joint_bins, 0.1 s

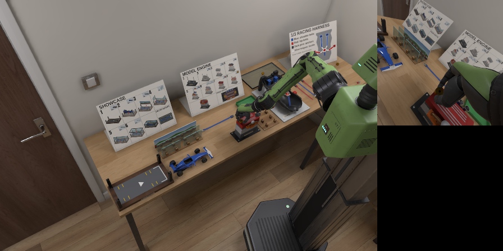R joints -47 63 112 -46 102, 289 -454 147, 7 7 -99, 70 -71 0, 9, tips 14 30 124, 16 63 125, 7 44 71, -10 41 63. Torso joints 901. Base. Camera 747 606 1447, -9 -63 -77, -99 14 0

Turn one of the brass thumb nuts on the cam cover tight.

141 112 131 98 144 0 128 128 128 128 128 128 128 128 128 128 128 128 128 128 128 128
